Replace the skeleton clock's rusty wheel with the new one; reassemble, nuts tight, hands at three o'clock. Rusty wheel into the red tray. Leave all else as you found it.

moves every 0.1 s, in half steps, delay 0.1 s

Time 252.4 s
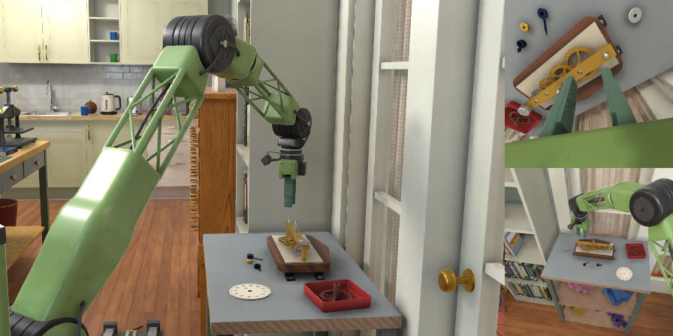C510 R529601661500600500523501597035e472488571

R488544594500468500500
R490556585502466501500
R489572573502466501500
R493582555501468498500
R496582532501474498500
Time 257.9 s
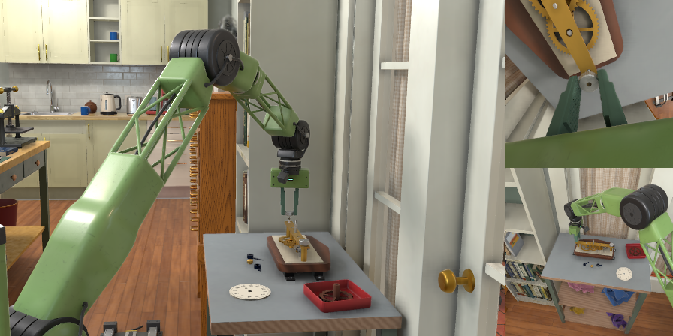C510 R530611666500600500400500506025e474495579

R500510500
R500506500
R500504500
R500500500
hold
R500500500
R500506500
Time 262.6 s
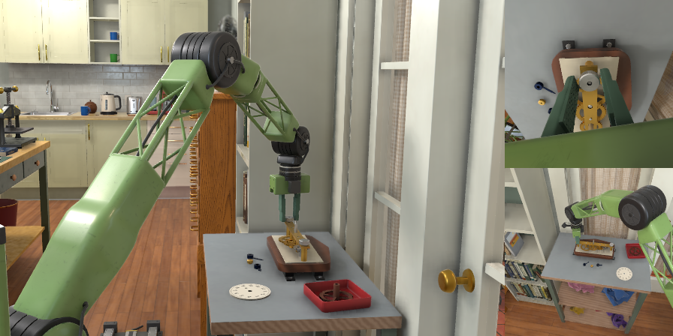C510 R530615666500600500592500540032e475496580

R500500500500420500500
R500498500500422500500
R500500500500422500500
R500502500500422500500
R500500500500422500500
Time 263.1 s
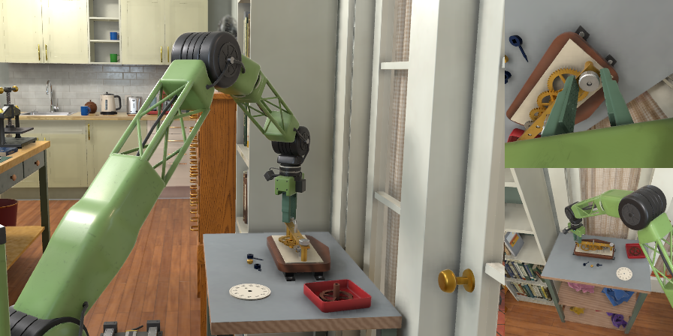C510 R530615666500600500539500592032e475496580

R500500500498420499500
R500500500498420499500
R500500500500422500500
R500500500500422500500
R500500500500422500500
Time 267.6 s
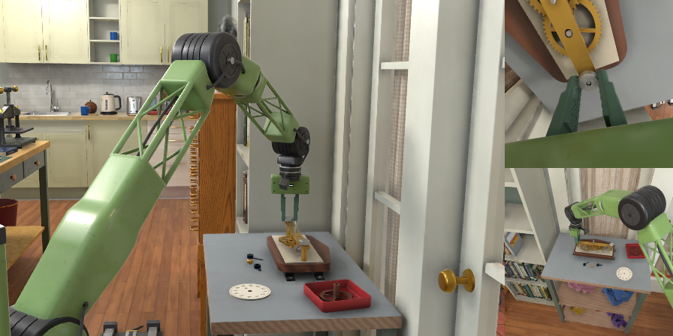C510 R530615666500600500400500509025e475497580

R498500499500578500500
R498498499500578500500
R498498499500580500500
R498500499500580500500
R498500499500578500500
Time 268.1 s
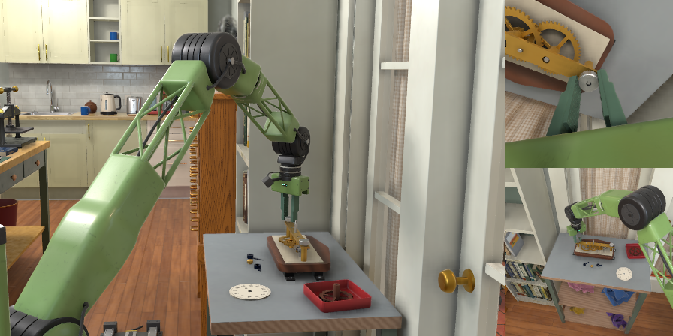C510 R530615666500600500434500575025e475497580

R498498499500578500500
R498498499500578500500
R498498499500578500500
R498498499500578500500
R498498499500578500500
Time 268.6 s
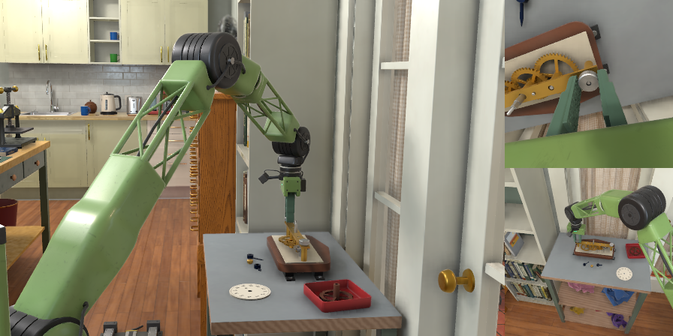C510 R530615666500600500503500600025e475497580

R497500500500580500500
R497500500500580500500
R497500500500578500500
R498500499500578500500
R497498500500578500500
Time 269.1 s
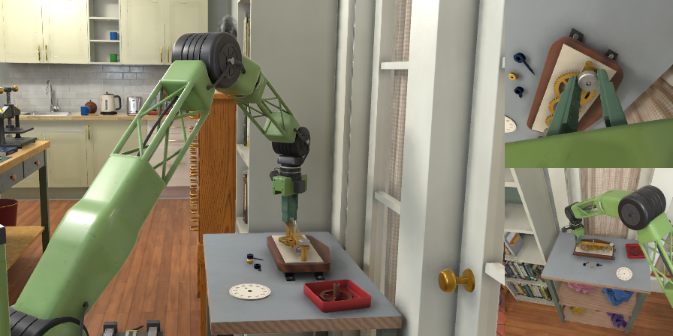C510 R530615666500600500571500570025e475497580

R499498502500578500500
R499498502500578500500
R499500502500578500500
R499498502500578500500
R499498502500578500500
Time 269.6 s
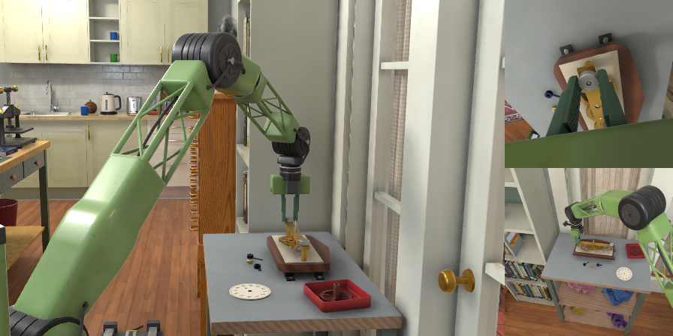C510 R530615666500600500600500502025e475497580

R499498502500570500500
R499498502500540500500
hold
hold
R500498500500484500510
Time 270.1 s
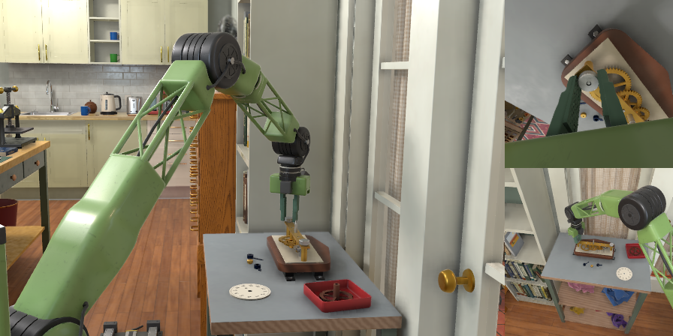C510 R530615666500600500593500463025e475497580

R500498500500464500507
R499498502500444500500
R499500502500428500500
R500502500500422500500
R501500498500422500500
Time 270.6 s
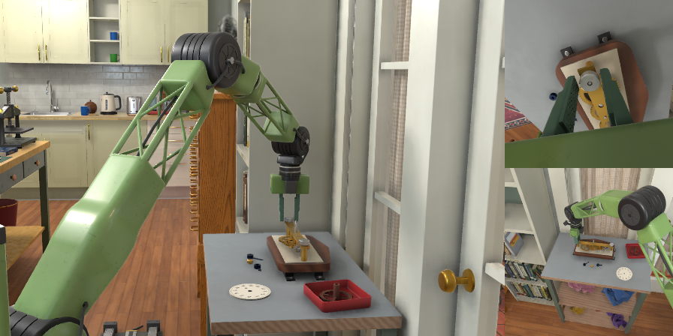C510 R529615666500600500600500510032e475497580

R500500500500420500500
R500500500500420500500
R500500500500422500500
R500500500500422500500
R500500500500420500500
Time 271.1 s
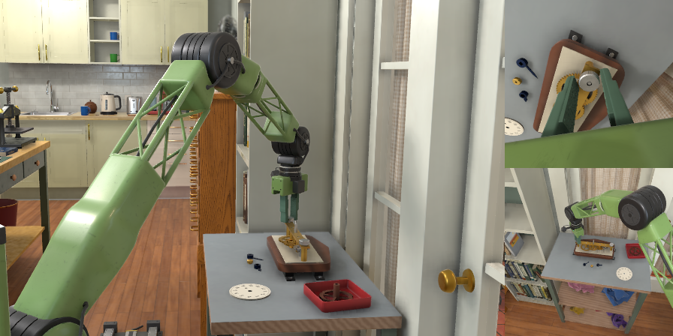C510 R530615666500600500566500576032e475497580

R500500500500420500500
R500500500500422500500
R500500500500422500500
R500500500500420500500
R500500500500420500500
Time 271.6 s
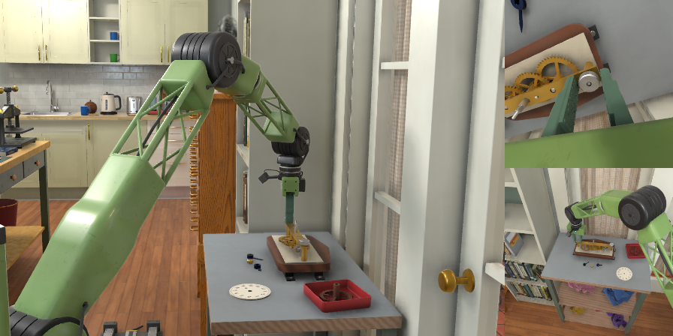C510 R530615666500600500495500600032e475497580

R500500500500422500500
R500500500500422500500
R500500500500420500500
R500500500498420499500
R500500500498420499500
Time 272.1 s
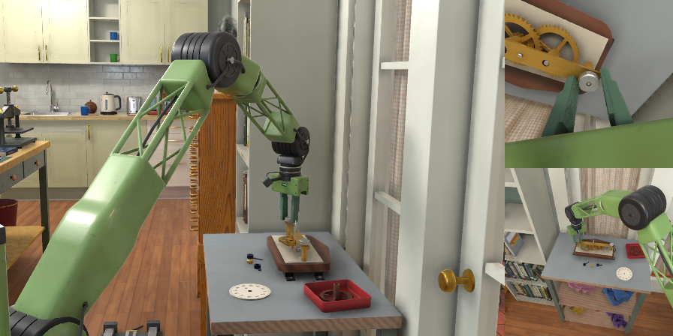C510 R530615666500600500427500569032e475496580

R500500500500422500500
R501500498500422500500
R500500500500420500500
R499500502500420500500
R500500500500422500500
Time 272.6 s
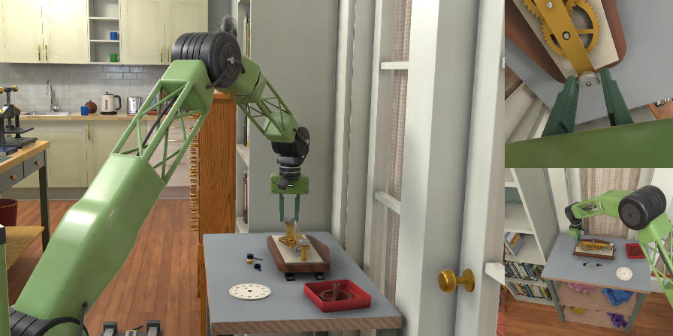C510 R530615666500600500400500499032e475496580

R500500500500422500500
R500500500500420500500
R500500500500420500500
R500500500500422500500
R500500500498422499500
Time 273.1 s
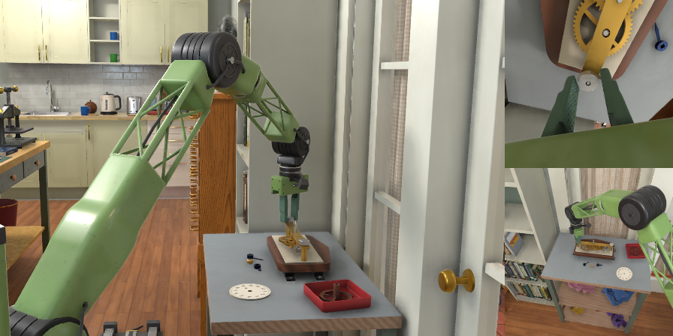C510 R530615666500600500428500430032e475497580

R500500500498420499500
R500500500500420500500
R501500498500422500500
R500500500500422500500
R500500500500420500500
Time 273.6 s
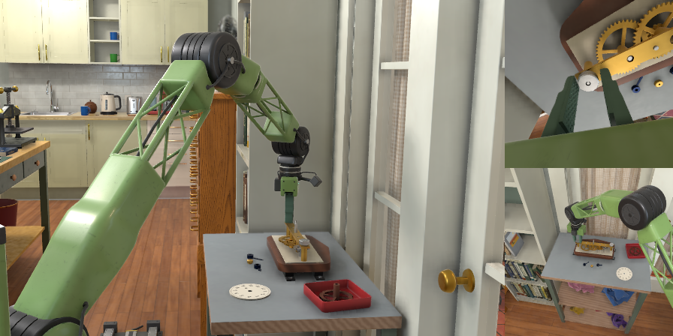C510 R530615666500600500496500400032e475497580

R500500500500420500500
R500500500500422500500
R500500500500422500500
R500500500500440500479
R500500500500500500500
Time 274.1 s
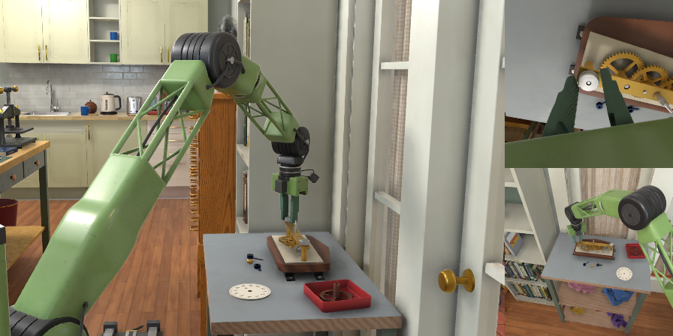C510 R530615666500600500565500424032e475497580

R500500500500556500500
R500500500500576500500
R500500500500580500500
R500500500500580500500
R500500500500578500500
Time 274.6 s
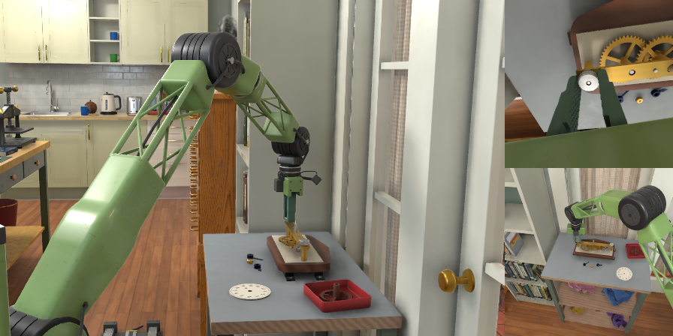C510 R530615666500600500516500401025e475497580

R500500500500578500500
R500500500500578500500
R500500500500578500500
R500500500500580500500
R500500500500580500500
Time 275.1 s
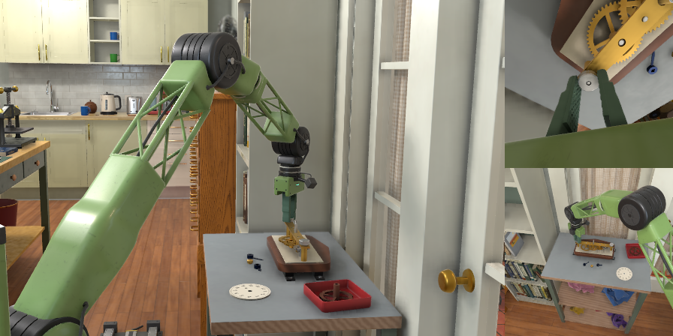C510 R530615666500600500444500417025e475497580

R501500498500578500500
R501500498500578500500
R498500499500578500500
R498500499500578500500
R498500499500578500500
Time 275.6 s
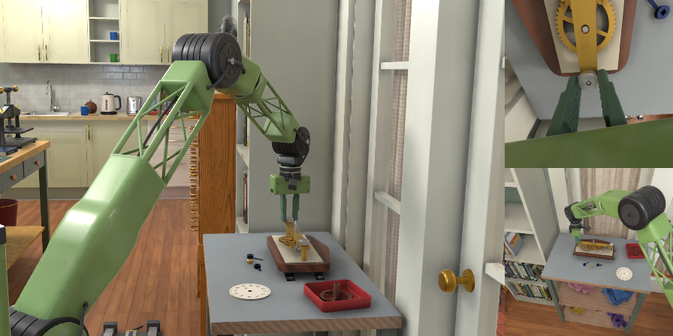C510 R530615666500600500402500478025e475497580

R500500497500578500500
R500500497500580500500
R498500499500580500500
R498500499500578500500
R498500499500578500500
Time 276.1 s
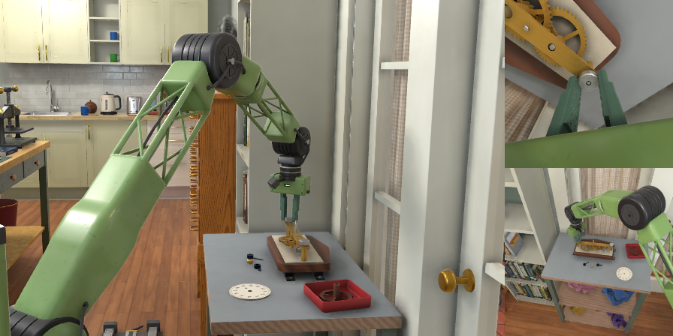C510 R530615666500600500414500551025e476497580

R498500499500578500500
R498500499500578500500
R498500499500578500500
R498500499500578500500
R498500499500580500500
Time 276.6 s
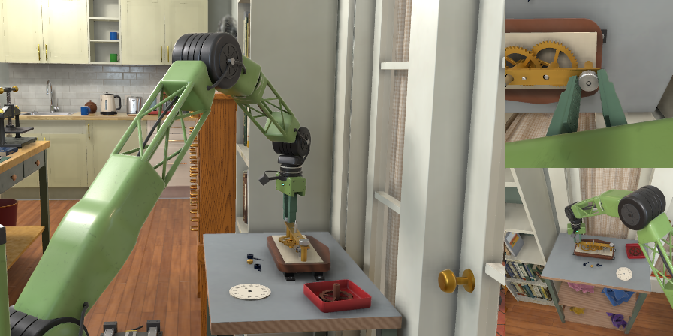C510 R530615666500600500472500596025e476497580

R498500499500580500500
R498500499500578500500
R497500500500578500500
R497500500500578500500
R497500500500578500500
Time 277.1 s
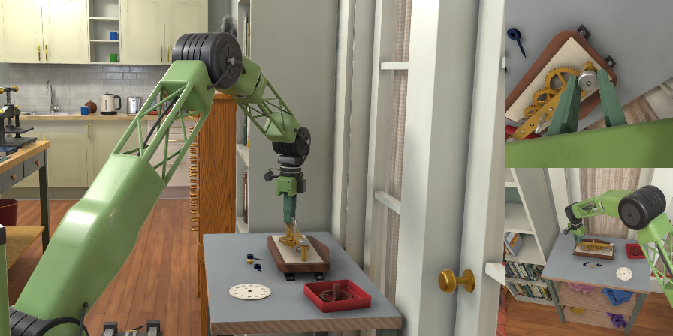C510 R530615666500600500546500589025e476497580

R498500499500578500500
R497500500500578500500
R497500500500578500500
R499500502500578500500
R499500502500580500500
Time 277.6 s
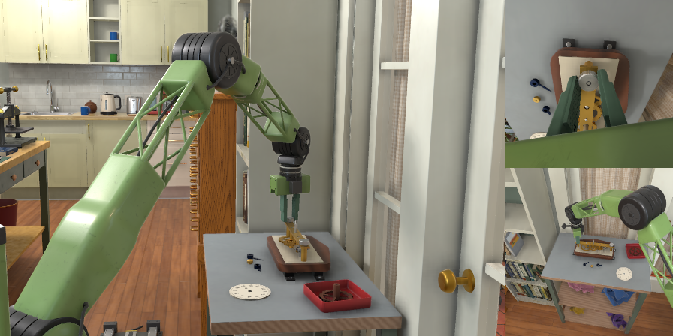C510 R530615666500600500594500533025e475497580

R499500502500580500500
R499500502500578500500
R499500502500568500500
R499500502500538500500
hold
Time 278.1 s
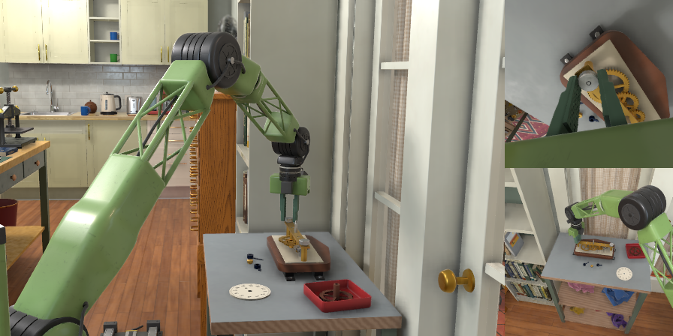C510 R530615666500600500594500466025e475497580

hold
R500500500500484500510
R500500500500466500507
R499500502500446500500
R499500502500428500500
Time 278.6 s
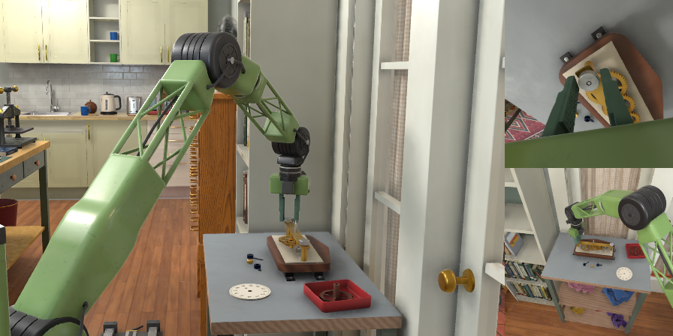C510 R530615666500600500598500481032e475497580

R500500500500422500500
R501500498500422500500
R500500500500420500500
R500500500500420500500
R500500500500422500500
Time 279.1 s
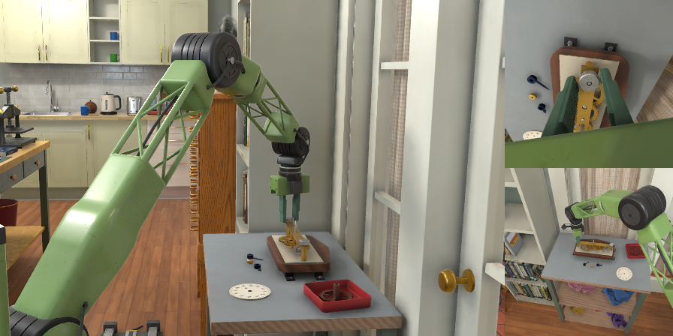C510 R530615666500600500584500554032e475497580

R500500500500422500500
R500500500500420500500
R500500500500420500500
R500500500500422500500
R500500500500422500500
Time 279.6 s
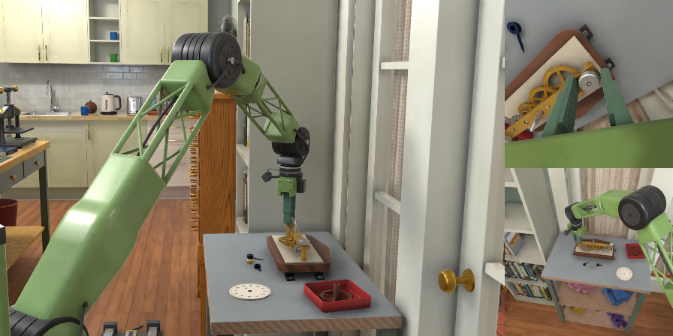C510 R530615666500600500524500597032e475497580

R500500500500422500500
R500500500500420500500
R500500500500420500500
R500500500498422499500
R500500500498422499500
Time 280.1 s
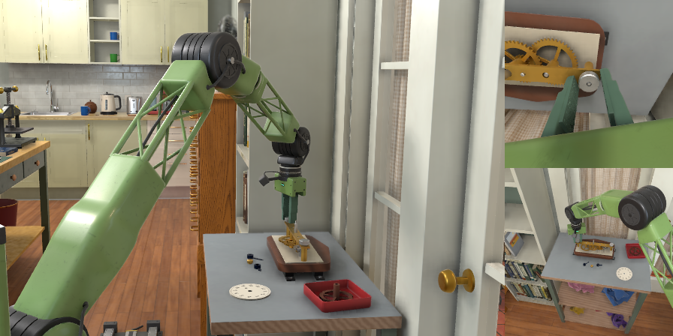C510 R530615666500600500451500587032e475497580

R500500500500420500500
R500500500500420500500
R500500500500422500500
R500500500500422500500
R501500498500422500500
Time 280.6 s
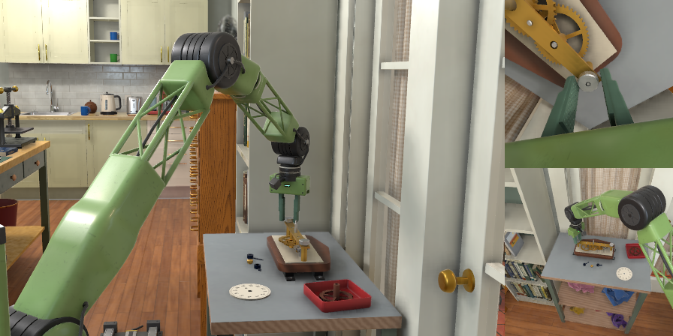C510 R530615666500600500404500529032e475497580

R500500500500422500500
R500500500500420500500
R500500500500420500500
R500500500500422500500
R500500500500422500500
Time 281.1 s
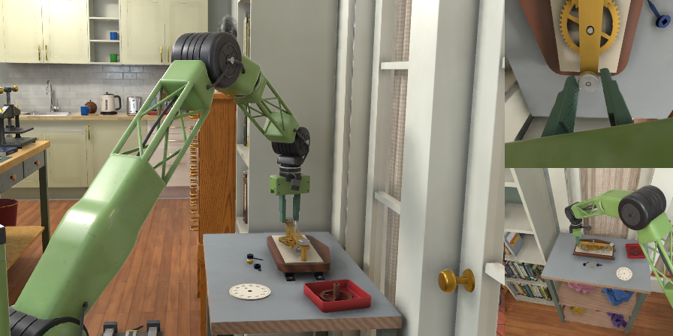C510 R530615666500600500411500455032e475497580

R500500500500422500500
R500500500500420500500
R500500500500420500500
R500500500500422500500
R500500500500422500500
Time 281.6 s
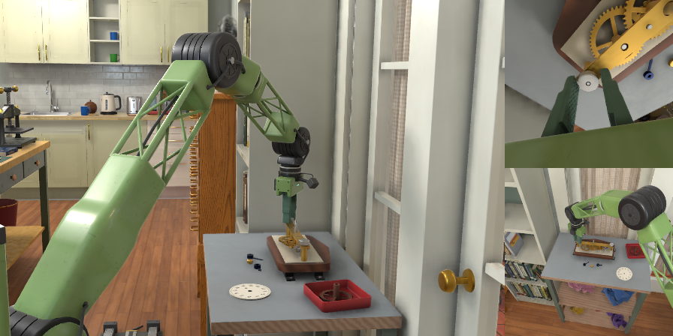C510 R530615666500600500466500406032e475497580

R500500500500420500500
R500500500500420500500
R500500500500422500500
R500500500500422500500
R500500500500422500500
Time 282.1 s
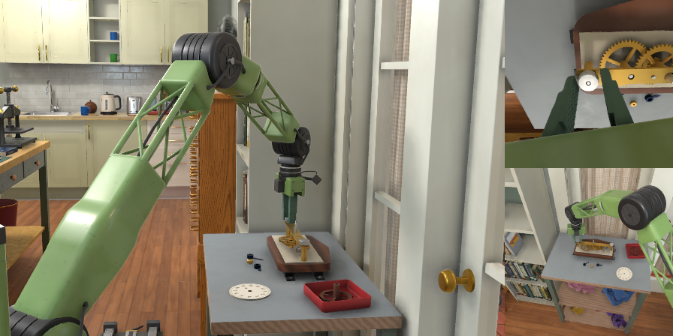C510 R530615666500600500541500409032e476497580

R500500500500442500479
R500500500500502500500
R500500500501554498500
R500500500501576498500
R500500500500580500500
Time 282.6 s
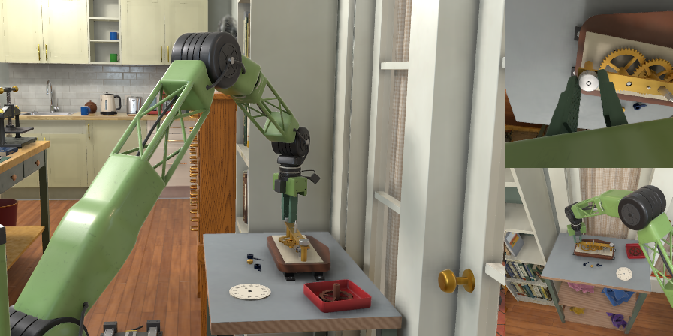C510 R530615666500600500545500411025e475497580

R500500500500580500500
R500500500500578500500
R500500500500578500500
R500500500500578500500
R500500500500578500500
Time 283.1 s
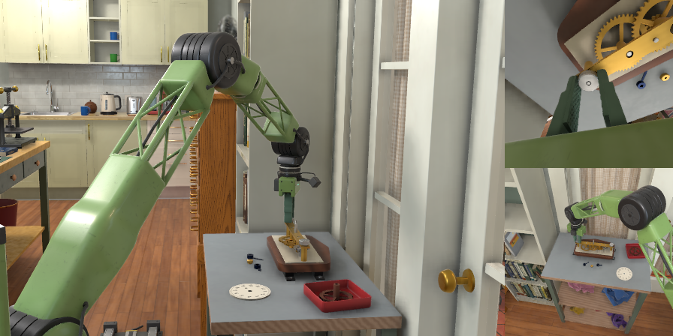C510 R530615666500600500471500404025e475497580

R500500500500580500500
R500500500500580500500
R501500498500578500500
R501500498500578500500
R498500499500578500500
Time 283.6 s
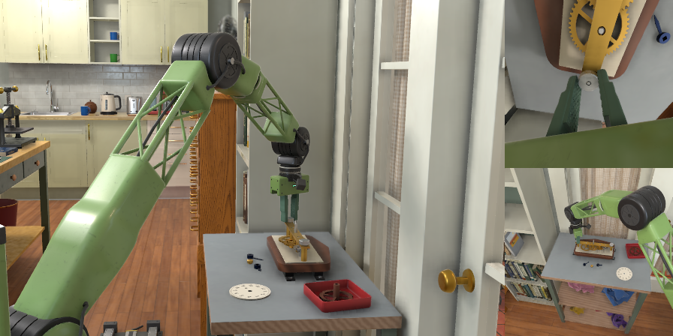C510 R530615666500600500413500450025e475497580

R498500499500578500500
R498500499502578501500
R500500497500578500500
R500500497500580500500
R498500499500580500500
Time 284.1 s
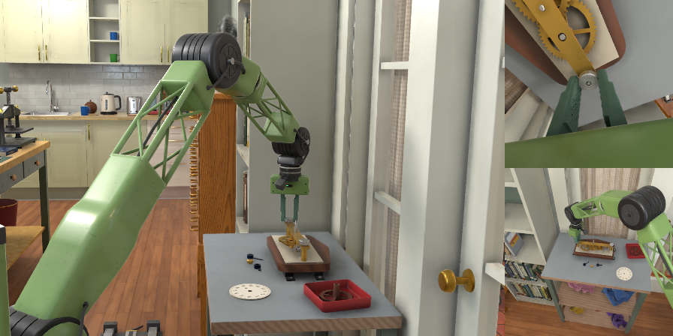C510 R530615666500600500403500523025e475497580

R498500499500578500500
R498500499500578500500
R498500499500578500500
R498500499500578500500
R498500499500578500500
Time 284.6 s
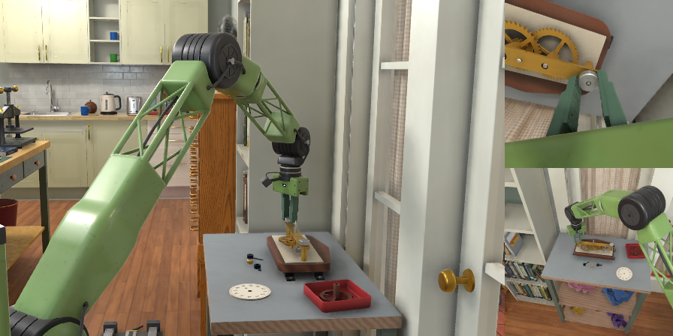C510 R530615666500600500445500584025e476497580

R498500499500578500500
R498500499500580500500
R498500499500580500500
R498500499500578500500
R497500500500578500500
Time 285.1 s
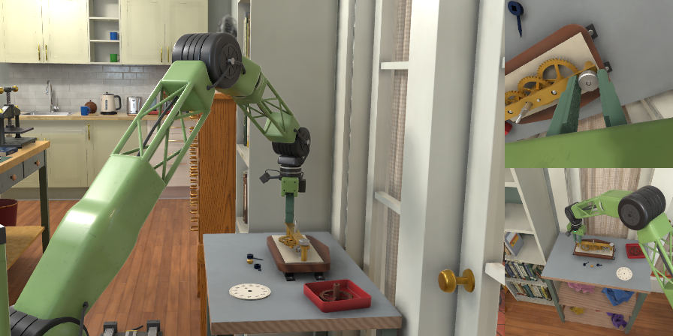C510 R530615666500600500518500598025e476497580

R497500500500578500500
R497500500500578500500
R497500500500578500500
R497500500500578500500
R499500502500580500500
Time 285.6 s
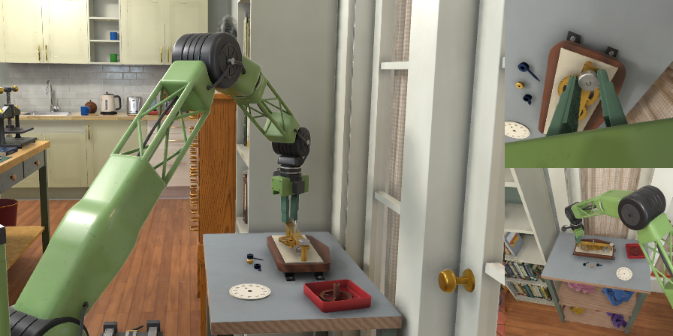C510 R530615666500600500580500559025e476497580

R499500502500580500500
R499500502500578500500
R499500502500578500500
R499500502500578500500
R499500502500568500500
